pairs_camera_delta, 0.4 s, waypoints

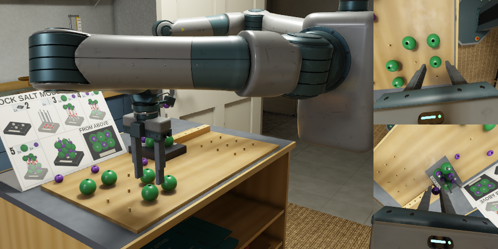R -73 -75 1401, 3 96 27, -99 5 -9, 26. L -101 139 1039, 2 96 27, 81 14 -57, 64. Base. Camera 502, -2 -96 -27

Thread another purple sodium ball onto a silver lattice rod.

R: position x=-61 y=-5 z=+2 rotation rx=+0.5 ry=-0.1 rz=+0.4 grip=-4 | L: position x=-1 y=+0 z=+0 rotation rx=+0.1 ry=+0.0 rz=-0.1 | base forward=+0 left=+0 turn_left=+0.0
